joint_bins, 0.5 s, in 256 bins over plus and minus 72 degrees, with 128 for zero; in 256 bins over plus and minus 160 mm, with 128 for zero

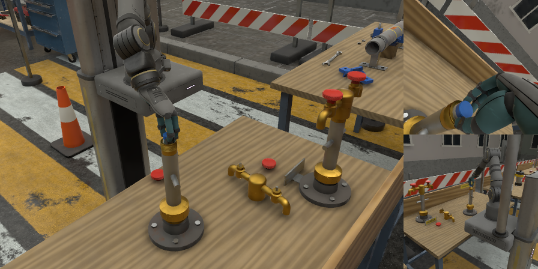R joints 36 24 -5 95 35 31 -51, 490 -289 298, 0 0 -100, 97 -24 0, 19, tips 12 23 105, 18 57 105, 4 52 105. Torso joints 583. Base. Camera 1018 -743 727, -58 62 -53, 74 67 -3

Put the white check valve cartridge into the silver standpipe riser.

128 128 128 128 128 128 128 132 128 118 128 128 139 128 128 141 128 128 128 128 128
